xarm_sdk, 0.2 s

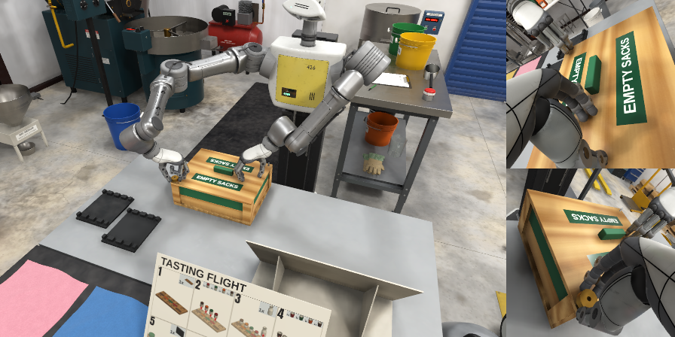R 670 -334 130, 0 0 -100, -62 78 0, 19, tips 15 32 134, 26 67 135, 6 68 135, -11 46 60. L 547 -74 129, 1 -1 -100, -44 90 -1, 49, tips 13 -18 134, 25 -83 135, 7 -83 135, -11 -84 131. Base. Camera 1509 256 918, -76 -25 -60, -33 94 2
right.set_servo_cartesian([670.3, -333.9, 130.1, -179.9, -0.1, -141.4])
right.set_gripper_position(159)
right.move_thumb(15.5, 32.0, 134.2)
right.move_index(26.0, 67.2, 135.1)
right.move_middle(6.2, 68.0, 135.1)
right.move_ring(-10.7, 46.1, 60.4)
left.set_servo_cartesian([547.4, -74.2, 128.7, -179.3, 0.2, -153.9])
left.set_gripper_position(404)
left.move_thumb(13.2, -17.7, 133.9)
left.move_index(25.3, -83.1, 135.3)
left.move_middle(6.7, -83.2, 135.1)
left.move_ring(-11.2, -84.5, 131.1)
base.move(0.0, 0.0, 0.0)

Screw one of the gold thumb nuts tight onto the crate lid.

right.set_servo_cartesian([669.9, -333.9, 130.1, -180.0, -0.1, -155.1])
right.set_gripper_position(38)
right.move_thumb(15.5, 51.8, 127.2)
right.move_index(24.7, 60.0, 133.0)
right.move_middle(6.2, 59.7, 131.6)
right.move_ring(-10.6, 45.7, 60.5)
left.set_servo_cartesian([547.1, -74.0, 125.7, -179.0, 0.1, -154.0])
left.set_gripper_position(407)
left.move_thumb(13.2, -17.8, 134.6)
left.move_index(25.3, -83.2, 135.3)
left.move_middle(6.7, -83.4, 135.3)
left.move_ring(-11.3, -83.6, 131.5)
base.move(0.1, -0.1, 0.0)
